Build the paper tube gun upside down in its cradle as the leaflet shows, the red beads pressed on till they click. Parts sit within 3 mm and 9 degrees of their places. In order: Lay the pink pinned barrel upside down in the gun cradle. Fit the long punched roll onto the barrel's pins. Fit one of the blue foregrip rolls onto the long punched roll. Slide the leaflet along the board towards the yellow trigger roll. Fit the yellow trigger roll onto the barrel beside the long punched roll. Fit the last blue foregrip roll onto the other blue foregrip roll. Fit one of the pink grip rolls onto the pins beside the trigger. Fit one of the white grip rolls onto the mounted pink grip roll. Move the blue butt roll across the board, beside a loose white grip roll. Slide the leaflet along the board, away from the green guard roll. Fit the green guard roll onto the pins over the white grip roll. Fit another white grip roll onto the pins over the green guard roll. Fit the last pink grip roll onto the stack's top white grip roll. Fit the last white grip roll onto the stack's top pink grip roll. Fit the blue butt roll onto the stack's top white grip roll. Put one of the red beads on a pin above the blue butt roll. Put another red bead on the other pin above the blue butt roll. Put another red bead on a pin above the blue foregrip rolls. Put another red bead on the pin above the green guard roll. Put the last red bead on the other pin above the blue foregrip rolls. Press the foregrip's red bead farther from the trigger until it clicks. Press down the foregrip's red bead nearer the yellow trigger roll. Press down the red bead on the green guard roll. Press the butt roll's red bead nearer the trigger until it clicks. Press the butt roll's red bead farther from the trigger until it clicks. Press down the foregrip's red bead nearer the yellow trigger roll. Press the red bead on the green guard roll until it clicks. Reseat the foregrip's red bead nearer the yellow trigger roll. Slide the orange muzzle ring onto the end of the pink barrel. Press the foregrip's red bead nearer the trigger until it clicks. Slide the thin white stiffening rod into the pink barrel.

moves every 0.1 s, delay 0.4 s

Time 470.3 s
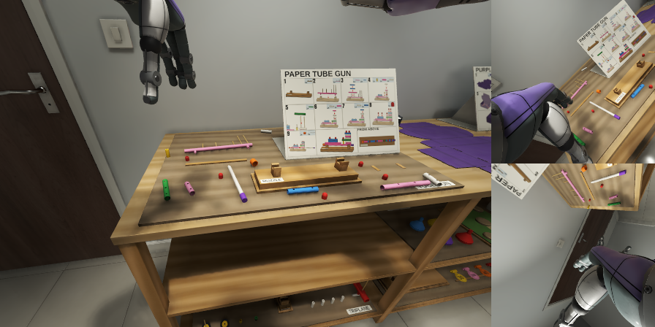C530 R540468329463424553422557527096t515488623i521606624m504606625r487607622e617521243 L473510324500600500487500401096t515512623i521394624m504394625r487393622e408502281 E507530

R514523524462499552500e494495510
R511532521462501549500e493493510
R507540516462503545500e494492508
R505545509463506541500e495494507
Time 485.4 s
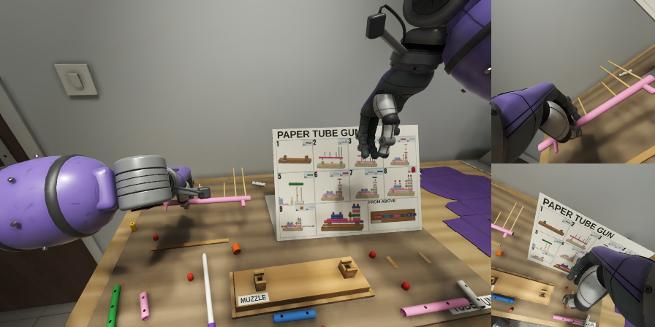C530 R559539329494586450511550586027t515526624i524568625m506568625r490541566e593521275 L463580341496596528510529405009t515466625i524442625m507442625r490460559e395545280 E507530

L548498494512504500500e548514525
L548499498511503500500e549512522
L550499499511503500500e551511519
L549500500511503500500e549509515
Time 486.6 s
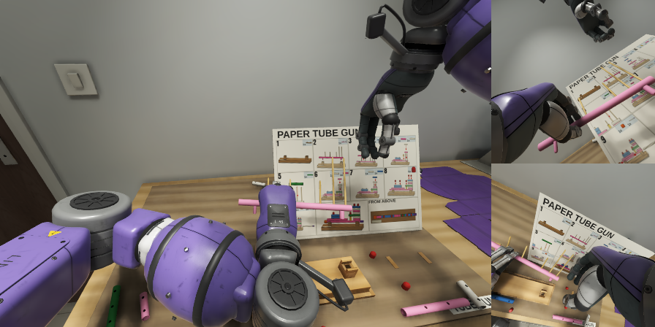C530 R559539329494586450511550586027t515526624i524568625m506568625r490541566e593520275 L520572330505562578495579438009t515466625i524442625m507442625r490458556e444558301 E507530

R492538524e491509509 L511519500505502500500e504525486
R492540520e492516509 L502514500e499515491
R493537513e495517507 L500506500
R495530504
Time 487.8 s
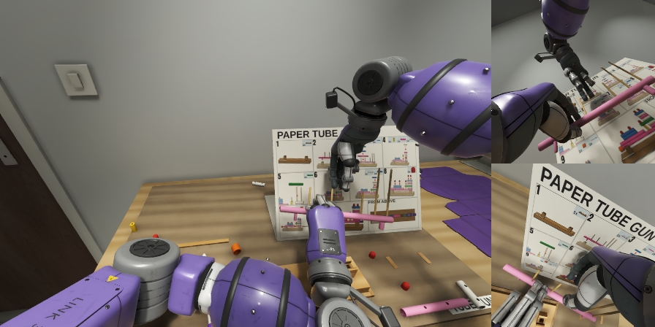C530 R554565339494587450511550586027t515526624i524568625m506568625r490541566e591529278 L541579330511546588494589454009t515466625i524442625m507442625r490458556e460576292 E507530

R500514491
R499516491
R498516492
R499516492
R499515492
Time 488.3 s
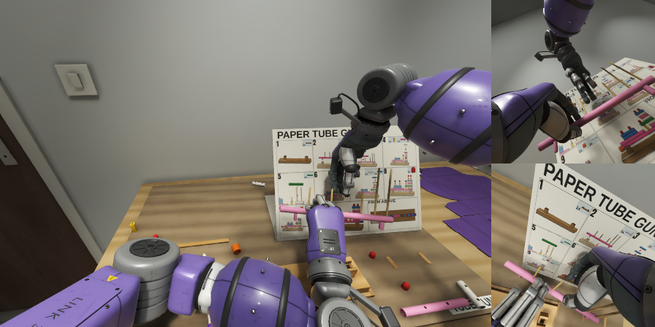C530 R555568337492587452508549587027t515526624i524568625m506568625r490541566e594531276 L541579330511546588494589454009t515466625i524442625m507442625r490458556e460576292 E507530

R499513493
R499509494
R499505497
Lt503485495m499507497r500499500
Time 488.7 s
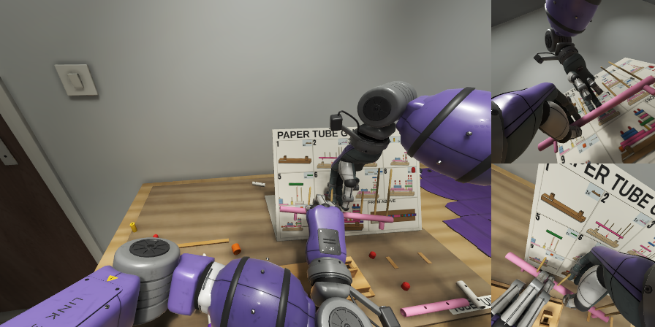C530 R554575334492587452507548587027t515526624i524568625m506568625r490541566e597535274 L541579330511546588494589454009t515466625i524442625m507442625r490458556e460576292 E507530

hold
hold
R501500501
R501501502
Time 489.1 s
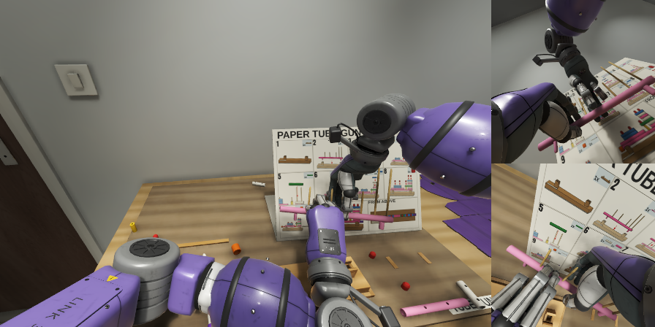C530 R554579331492587452507548587027t515526624i524568625m506568625r490541566e599537272 L541579330511546588494589454009t515466625i524442625m507442625r490458556e460576292 E507530

R501501502
hold
hold
hold
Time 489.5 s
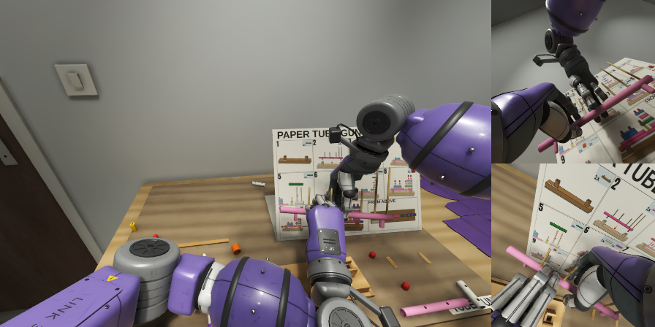C530 R554579331492587452507549587027t515526624i524568625m506568625r490541566e599537272 L541579330511546588494589454009t516466625i524442625m506442625r490457556e460576292 E507530

Rt500505500i500495500m500495500
hold
Rt500505500i500495500m500495500
Rt500504500i500495500m500495500
Rt500504500i500495500m500495500
Rt500505500i500494500m500495500
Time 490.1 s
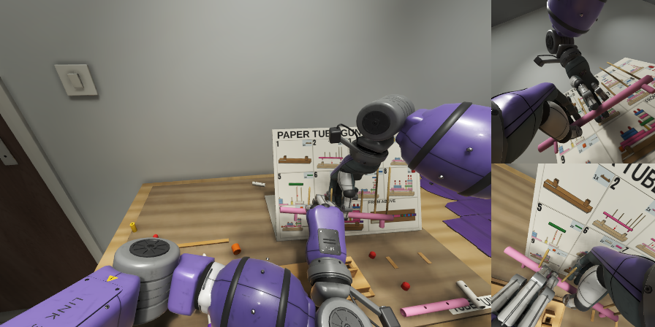C530 R554579332492587452507549587025t515527625i524567625m506567625r490541566e599538272 L541579330511546588494589454009t516466625i524442625m506442625r490457556e460576292 E507530

Rt499500500i500494500m500499500
Rt500504499i499498499m500498499r500500499
Rt501510497i499497498m500497498r500500498
Rt501515495i498495497m500495497r500500497 Lt501486496
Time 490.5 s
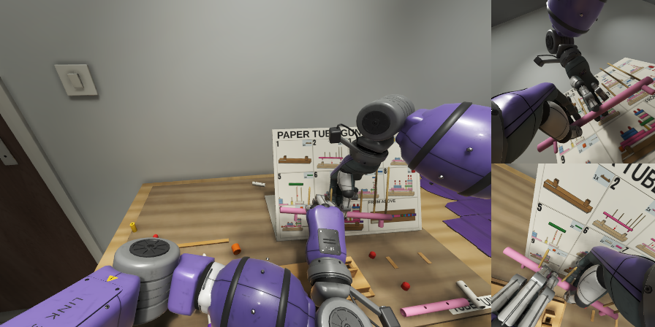C530 R554579332492587452507549587013t515532625i524560626m506560626r490541566e599538272 L541579330511546588494589454009t516466625i524442625m506442625r490457556e460576292 E507530

Rm500494497r500500497
Rt501514496i499493498r500500497
Rt501513496r500500497
Rr500500497
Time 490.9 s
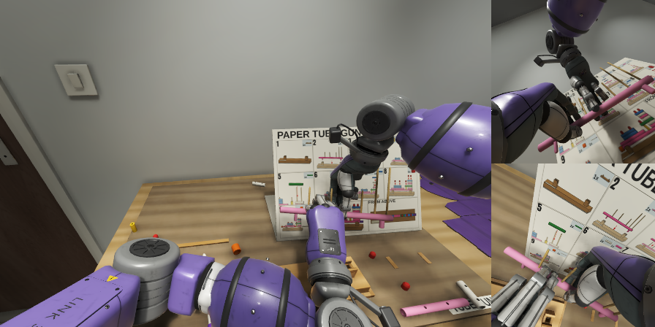C530 R554579332492587452507548587011t515533625i524558626m506559625r490541565e599538272 L541579330511546588494589454009t516466625i524442625m506442625r490457556e460576292 E507530

Rr500500497
Lt501493498i499504499m500503499
Rr500501497 Lt499500500i500501500m500501500
Lt500501500i500499500m500499500
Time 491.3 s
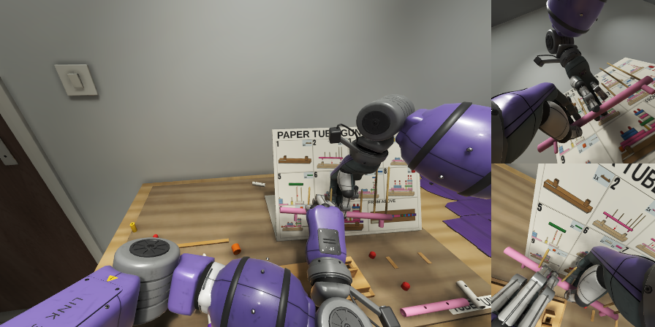C530 R554579332492587452507548587009t515534624i524558626m507559625r490541561e599538272 L541579330511546588494589454009t515466625i524442625m506442625r490457556e460576292 E507530

Lt500501500i500498500m500498500
Rr500501499 Lt500501500i500498500m500497500
Lt500502500i500497500m500497500
Lt500507500i500493500m500493500r500502504
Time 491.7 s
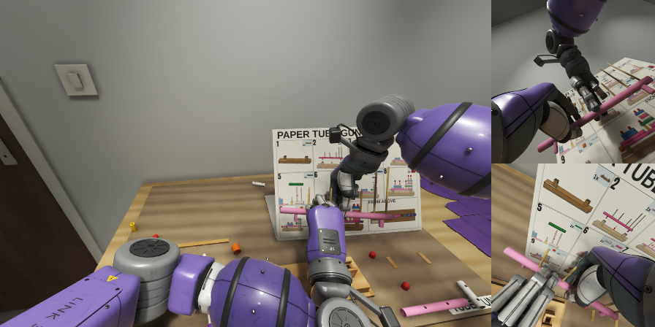C530 R554579332492587452507548587009t515534624i524558626m507559625r490541558e599538272 L541579330511546588494589454011t515467625i524441626m506442625r490457556e460576292 E507530

Lt500506499r500501505
Lr500501505
Lt500501500m500498500r500501505
Li499499500r500501505
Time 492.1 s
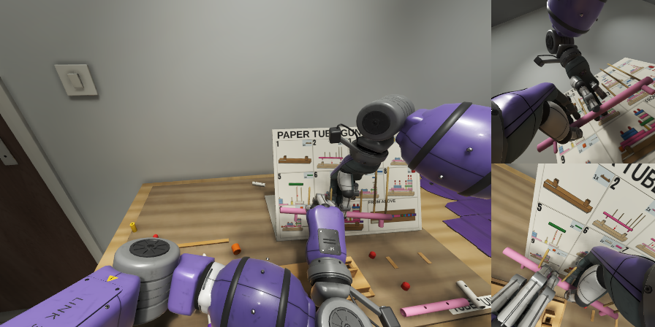C530 R554579332492587452507549587009t515534624i524558626m507559625r490542556e599538272 L541579330511546588494589454016t515469625i524439626m506439625r490457556e460576292 E507530

Lt500499500r500501504
L499497494e499505498
Re501497500 L497491483e500507496
L489485476496500500500e496504498
